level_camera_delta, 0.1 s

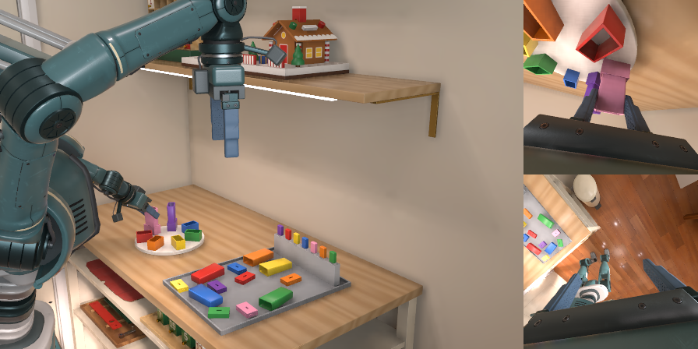R -61 197 855, 0 100 0, 24 0 -97, 110. L -382 651 1746, 42 70 58, -81 0 59, 45. Base. Camera 737, 0 28 96, 100 1 0

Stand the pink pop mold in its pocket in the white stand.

R500500500 L500500499500500500515
